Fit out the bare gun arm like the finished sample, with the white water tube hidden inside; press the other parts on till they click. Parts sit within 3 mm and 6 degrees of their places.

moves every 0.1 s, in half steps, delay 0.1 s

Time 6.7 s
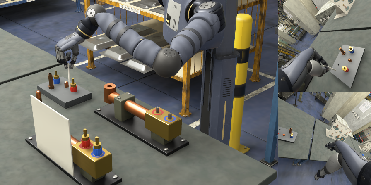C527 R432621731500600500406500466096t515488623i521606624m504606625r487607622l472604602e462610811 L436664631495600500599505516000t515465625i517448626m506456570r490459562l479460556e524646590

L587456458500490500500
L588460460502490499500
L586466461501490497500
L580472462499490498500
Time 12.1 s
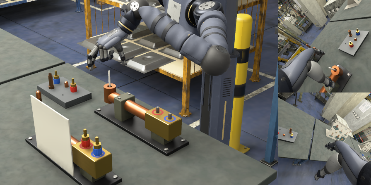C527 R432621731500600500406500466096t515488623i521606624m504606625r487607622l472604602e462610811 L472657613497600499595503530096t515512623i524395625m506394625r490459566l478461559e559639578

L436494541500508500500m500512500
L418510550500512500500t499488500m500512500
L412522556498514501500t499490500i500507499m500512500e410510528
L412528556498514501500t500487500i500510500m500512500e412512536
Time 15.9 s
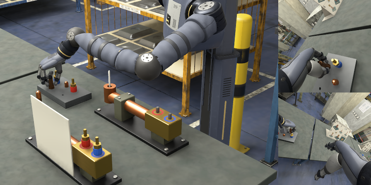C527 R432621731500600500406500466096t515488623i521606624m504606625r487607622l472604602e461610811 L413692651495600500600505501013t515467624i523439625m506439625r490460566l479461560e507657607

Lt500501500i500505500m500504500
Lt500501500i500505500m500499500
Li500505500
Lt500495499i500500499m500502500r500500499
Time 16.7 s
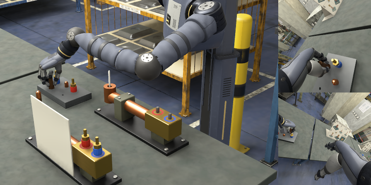C527 R432621731500600500406500466096t515488623i521606624m504606625r487607622l472604602e461610811 L413692651495600500600505501008t516465625i523443625m506441626r490460564l479461558e507657607

L502466499t500493498m500505498r500500497l501500498
L507446496r500500497l500500498
L516432488500498500500i499503499r500500497l500500498
L537430477500494500500t500491498m499506498r500500497l500500498
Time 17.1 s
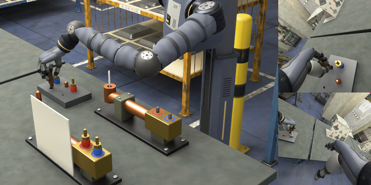C527 R432621731500600500406500466096t515488623i521606624m504606625r487607622l472604602e461610811 L414683650495600500600505502008t516465624i524444625m507441626r490460561l479460555e507654606

L557430466500490500500t500490497i499504499m499506497l500499498
L570436456500490500500r500499498l500499498
L577440452500490500500t500489497i499505499m500508497l500499498e551472448
L581448452501490497500m500508497r500499498
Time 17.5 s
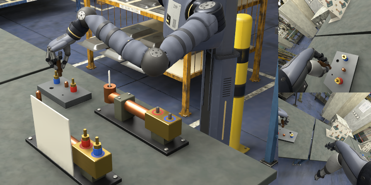C527 R432621731500600500406500466096t515488623i521606624m504606625r487607622l472604602e461610811 L426669643494600499600506508006t516464624i524445625m506441626r490460558l479459553e513649599

L582452450501490497500
L582456450501492497500
L584460449499492498500r499499499l500499499
L585462448500490500500
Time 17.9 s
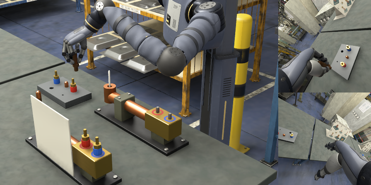C527 R432621731500600500406500466096t515488623i521606624m504606625r487607622l472604602e461610811 L444659632495600499599505515006t516465625i523445625m506441626r491459557l478459552e526644588

L585464448502490499500
L582468450501492497500t499489496i499503498r500498500
L575472453499492498500
L565480461499492498500
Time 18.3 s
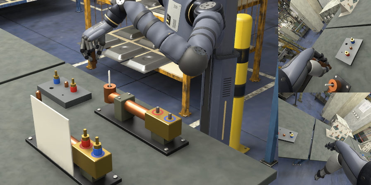C527 R432621731500600500406500466096t515488623i521606624m504606625r487607622l472604602e461610811 L461652621495600499598505521006t516465625i523445625m506441626r490457556l478458551e542641581

L555486467501494497500e567478485
L541492475e554482490
L527498483e540492494
L514500492500500500500e521500497
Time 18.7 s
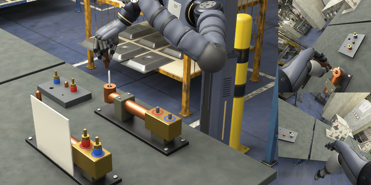C527 R432621731500600500406500466096t515488623i521606624m504606625r487607622l472604602e462609811 L472650615496600499597504525006t515465624i523445625m506441626r490457556l478458551e556637578

Le506500499
L500500500
hold
Lt500487496m500509496
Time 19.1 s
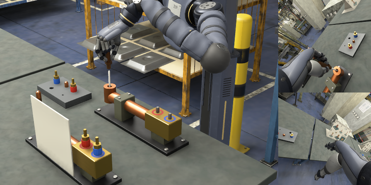C527 R432621731500600500406500466096t515488623i521606624m504606625r487607622l472604602e461610811 L473650614496600499597505525006t515465624i523445625m506441626r490457556l478458551e559637578

L501504502496500500500t501480493i499507498m500513494l500500501
L502510503491500500500t501478491i499508497m499514493
L500514504493500499500
L499518503t500478491m499515492l501500500
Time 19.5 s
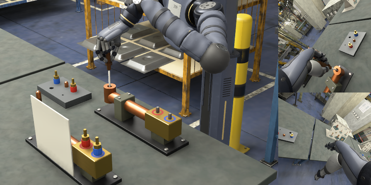C527 R432621731500600500406500466096t515488623i521606624m504606625r487607622l472604602e461610811 L473651614496600495597506525004t516463624i524447624m506441626r490457556l478458551e558637578

L500528500i498506498
L502538499
L502546499
L501550502
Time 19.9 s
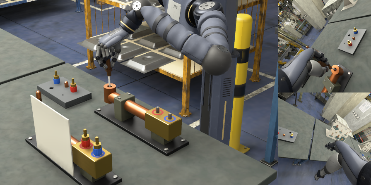C527 R432621731500600500406500466096t515488623i521606624m504606625r487607622l472604602e461610811 L473658614496600495597505525004t515463624i523447624m508440626r490457556l478458551e560639578

L501544502
L500534500
L502528499
L501526502
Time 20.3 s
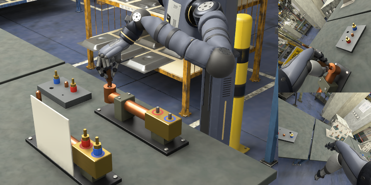C527 R432621731500600500406500466096t515488623i521606624m504606625r487607622l472604602e461610811 L473667614496600495597505525004t515463624i523447624m508440626r490457556l478458551e563641578

L500522500
L500518500
L500516500t502479492i499505498m497517491
L500516500
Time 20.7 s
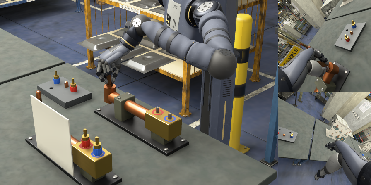C527 R432621731500600500406500466096t515488623i521606624m504606625r487607622l472604602e461610811 L473672614496600495597506525004t515463624i523447624m508440626r490457556l478458551e564642578

L502518499
L501520497
L501516497i499503499m500515493
L501510497
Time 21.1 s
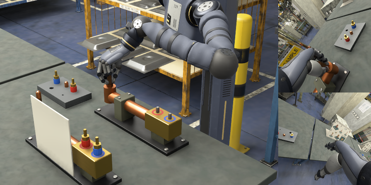C527 R433621732500600500406500466096t515488623i521606624m504606625r487607622l472604602e462610811 L473672615494600494597507524003t515463624i523449624m505441625r490457556l478458551e565642578

Lt503478491i498507497m500513495
hold
hold
Lt501489496i499503498m500507497
L499508498t500501500i500499500m500501500
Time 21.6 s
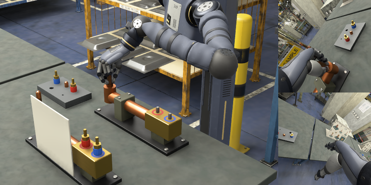C527 R433621731500600500406500466096t515488623i521606624m504606625r487607622l472604602e461610811 L473672615495600494597506525003t515463624i523449624m506441625r490457556l478458551e565642578

L499506498t500502500i500498500m500499500
L501504497t500503500i500497500m500497500
L501500497t500503500i500496500m500496500
L501494497t500507500i501489501m500491500r500501502l500501501
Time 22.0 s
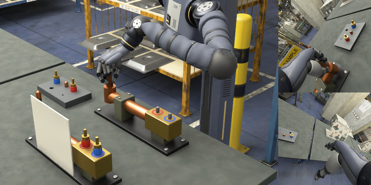C527 R432621731500600500406500466096t515488623i521606624m504606625r487607622l472604602e461610811 L473672615496600495597506525008t515466624i523446624m506439625r490457556l478458551e565643578

L499482498t500513500i501483501m500485500r500503504l500500503
L500468500t500510500i500481501m500491500r500501503l500501504
L501448502i500490501r500503504
L496436505i500497500r500502504l501503504
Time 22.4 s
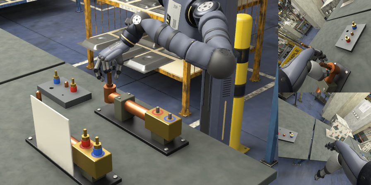C527 R432621731500600500406500466096t515488623i521606624m504606625r487607622l472604602e461610811 L473667614496600495597505525035t515477624i524428625m506427625r490459560l478459554e564642578

L472450523500502500500i500502500l501502503
L446476542502506499500m501501500l501501503
L426504555502510499500r500500502e402514521
L420524561502512499500l500500502e408518524
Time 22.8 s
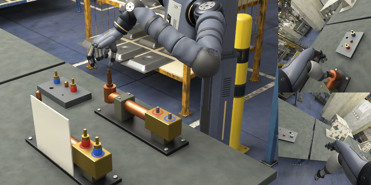C527 R432621731500600500406500466096t515488623i521606624m504606625r487607622l472604602e461610811 L466659620496600496597505522035t515478624i524428625m506428625r490461564l479461558e552642579

L419536564503512501500e414522530
L422542562503510501500r500499501
L425544558503510501500r500499501
L431548553503510501500
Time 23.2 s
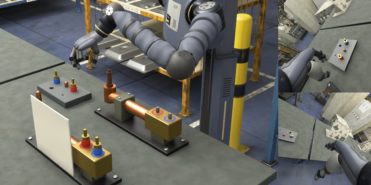C527 R432621731500600500406500466096t515488623i521606624m504606625r487607622l472604602e461610811 L449666634496600498599504514035t515478624i524428625m507428625r490460565l479461560e533646585

L442546544503510501500
L457542533503508501500
L473536522
L486530512
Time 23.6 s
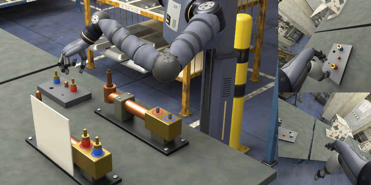C527 R432621731500600500406500466096t515488623i521606624m504606625r487607622l472604602e461610811 L437676643497600500600503508035t515478624i524428625m507428625r490460566l479461560e522651592

L494518506
hold
hold
hold
L502510499499500503500
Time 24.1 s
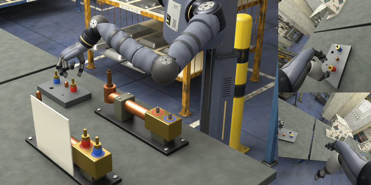C527 R432621731500600500406500466096t515488623i521606624m504606625r487607622l472604602e461610811 L436679644496600500600504508035t515478624i524428625m507428625r490460566l479461560e521654594

L503522501
L503534501
L500538500
L500538500
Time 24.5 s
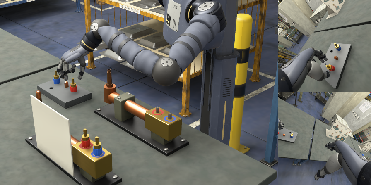C527 R432621731500600500406500466096t515488623i521606624m504606625r487607622l472604602e461610811 L436683644495600499600505508035t515478624i524428625m507428625r490460566l479461560e522656594

L500534500
L500528500
L499522498
L500512500
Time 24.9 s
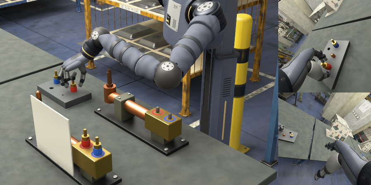C527 R432621731500600500406500466096t515488623i521606624m504606625r487607622l472604602e461610811 L436690644495600499600505508035t515478624i524428625m507428625r490460566l479461560e524659594

hold
hold
hold
Lt500496500i500504500m500505500
hold
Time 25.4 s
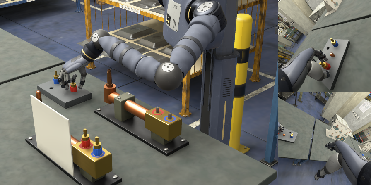C527 R432621731500600500406500466096t515488623i521606624m504606625r487607622l472604602e461610811 L436692644495600500600505508035t515478624i524428625m507428625r490460566l479461560e524660594

Lt500496500i500504500
Lt500496500i500504500m500505500
Li500504500m500505500
Lt500497500i500504500m500505500
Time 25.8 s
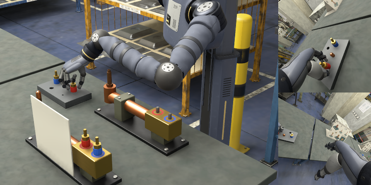C527 R432621731500600500406500466096t515488623i521606624m504606625r487607622l472604602e461610811 L436692644495600499600505508026t515474624i524433625m507433625r490460566l479461560e524660594

Lt500496500i500504500m500505500
Lt500501500i500504500m499500500
Li500504500
Lt500499500i500501500m500502499
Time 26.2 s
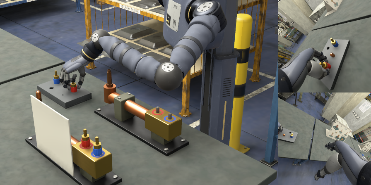C527 R432621731500600500406500466096t515488623i521606624m504606625r487607622l472604602e461610811 L436692644495600499600505508020t515472625i524437625m507437626r490460566l479461560e524660594

Lt501490498i499502499m500506498r500500499l500500499
Lt502483496i499504498m500508497r500500497l501500497
L500492500t501486497m500506498
L502476499t501486496i499506498m500507497r500500497
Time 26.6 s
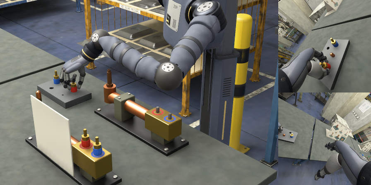C527 R432621731500600500406500466096t515488623i521606624m504606625r487607622l472604602e461610811 L436692644495600499600505508018t515471624i524438625m506438625r490460565l479461559e524660594

L503454498500498500500r500500497l501500497e494474494
L508436493500494500500t501486496m499508497e492466493
L515420485500492500500r500500497e496462489
L525412475500490500500t501485496i499507498r500500497l500500498e505458484
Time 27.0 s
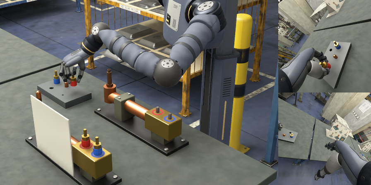C527 R432621731500600500406500466096t515488623i521606624m504606625r487607622l472604602e461610811 L437683643495600499599505509017t515470624i524438625m506438625r490460561l480461555e523655593

L539410462500488500500m500508497l500500498
L550416454500488500500t500484495m500509497r500499498
L558428444502486499500t501482494i498508497m500510496l500499499
L564438439501486497500t501481494r499499499l500499499
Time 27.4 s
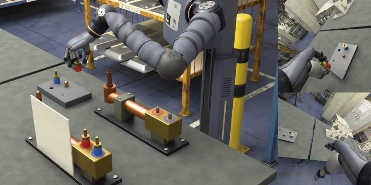C527 R432621731500600500406500466096t515488623i521606624m504606625r487607622l472604602e462610811 L444665636495600499598505518017t515470624i524438625m506438625r491460558l479461553e527647589

L570450433499488498500i498509497r499499499
L573460429499488498500r499499499l500499499
L574468427500488500500
L575474426500488500500
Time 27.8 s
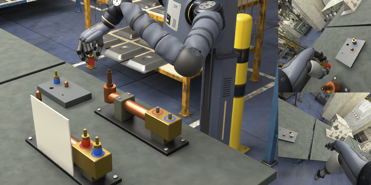C527 R432621731500600500406500466096t515488623i521606624m504606625r487607622l472604602e462610811 L459654622495600499596505527016t515470624i523438625m506438625r490459557l479460552e541641582

L578482426501486497500t500481494r500499499l500499499
L578488426501486497500
L578492426500488500500
L579498424500488500500
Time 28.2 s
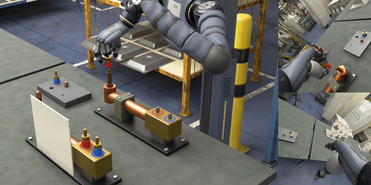C527 R432621731500600500406500466096t515488623i521606624m504606625r487607622l472604602e462610811 L475650606496600499593505536016t515470624i523439625m506438625r490458556l478459551e563637577

L579504424499488498500
L577508425499488498500
L576514427500486500500e618450539
L576522427500486500500e611456548
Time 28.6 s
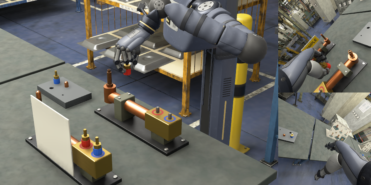C527 R432621731500600500406500466096t515488623i521606624m504606625r487607622l472604602e462610811 L492650590496600498589505544016t515470624i523439625m506438625r490458556l478458551e590629581

L573528429500488500500
L567536435500488500500
L557542445500488500500
L542544460500490500500
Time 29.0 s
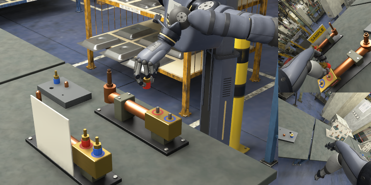C527 R432621731500600500406500466096t515488623i521606624m504606625r487607622l472604602e462610811 L507656575496600498585505553016t515470624i523439625m506438625r490458556l478458551e610620591

L527542474
L515536485499498498500i499508498m500511495r500499500
L506524494
hold
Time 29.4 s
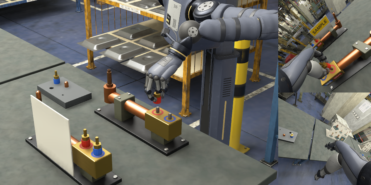C527 R432621731500600500406500466096t515488623i521606624m504606625r487607622l472604602e462610811 L514665568496600498582504557016t515470624i523439625m506438625r490458556l478458551e616617596

hold
hold
L500500500
Lt501478492i499509497m499513494
L500506500t502474490i498511496m499514493
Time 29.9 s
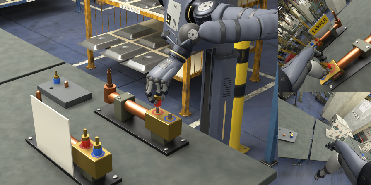C527 R432621731500600500406500466096t515488623i521606624m504606625r487607622l472604602e461610811 L514667568497600497582504557016t515470624i524439625m507438625r490457556l478458551e616617596

L501510502498500501500i498512496m499515493
L501514502
L500516500
L500520500
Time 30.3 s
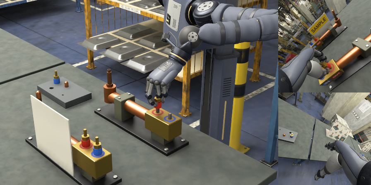C527 R432621731500600500406500466096t515488623i521606624m504606625r487607622l472604602e461610811 L514669568496600497582505557016t515470624i524439625m507438625r490457556l478458551e616616596

L500524500
L500528500
L500532500500500500500
L500532500
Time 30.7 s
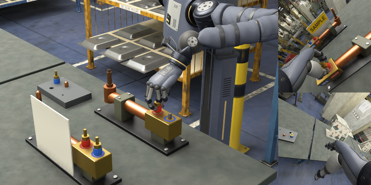C527 R433621731500600500406500466096t515488623i521606624m504606625r487607622l472604602e461610811 L514673568496600496582506557016t515470624i524439625m507439625r490457556l478458551e615616596

L500534500
L500520500
L500508500t504473490i498511496m499513495
L500496500
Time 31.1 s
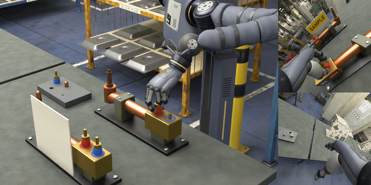C527 R433621731500600500406500466096t515488623i521606624m504606625r487607622l472604602e461610811 L514675568495600496582506557016t514470624i524440625m507439625r490457556l478458551e615616595

L500488500
L500488500
hold
L501490502
hold
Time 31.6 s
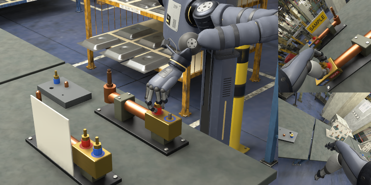C527 R432621731500600500406500466096t515488623i521606624m504606625r487607622l472604602e461610811 L514674568496600497582505557016t514470624i524440625m507439625r490457556l478458551e615616596

Lt502479493i498509497m499511495
Lt501493498i499503499m500504498
L501494502t500501500i500499500m500499500
Lt500502500i500498500m500498500
L501494502t500503500i500497500m500497500
L501496502t500504500i500496500m500496500
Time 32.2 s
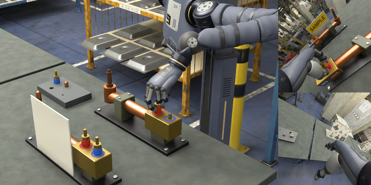C527 R432621731500600500406500466096t515488623i521606624m504606625r487607622l472604602e461610811 L514673568496600496582506557021t514473624i524437625m506436626r490457556l478458551e616616596

L500496500t500507500i500491500m500491500r500501502l500501504e502508499
L500486500t501505500r500502506l500501503
L500474500m500495499r500501504l501502506
L501454502r500501503l500500503
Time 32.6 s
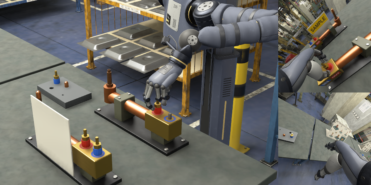C527 R432621731500600500406500466096t515488623i521606624m504606625r487607622l472604602e462610811 L514670568496600496582505557035t515479624i524429625m507428626r490459560l478459554e616617596

L497440504r500502503l500500503
L479434521500504500500r500502504l500500502
L457436542500510500500
L438450558500514500500t500499500r500500502
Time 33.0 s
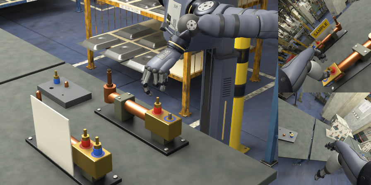C527 R433621731500600500406500466096t515488623i521606624m504606625r487607622l472604602e461610811 L511658571496600496583506555036t515479624i524428625m507428625r490461564l478460558e615617595

L428468568502514499500r500499501l501500501
L424482573502514499500r500499501
L422488574500514500500
L422494574500514500500l500501501
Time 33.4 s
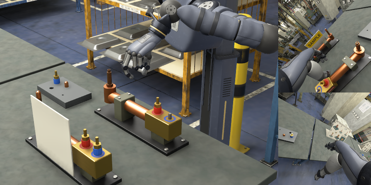C527 R432621731500600500406500466096t515488623i521606624m504606625r487607622l472604602e462610811 L496651586496600497589505546035t515478624i524428625m507428625r490460565l479460559e600624585

L421498576500514500500
L421502576500514500500e374544479
L421504576500514500500
L422506574500514500500
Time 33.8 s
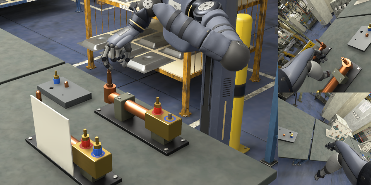C527 R432621731500600500406500466096t515488623i521606624m504606625r487607622l472604602e461610811 L479651602496600498593505537035t515478624i524428625m507428625r490460566l479461560e574635578

L423510575500514500500
L423512575501516502500
L425514574501516502500
L424516573500514500500
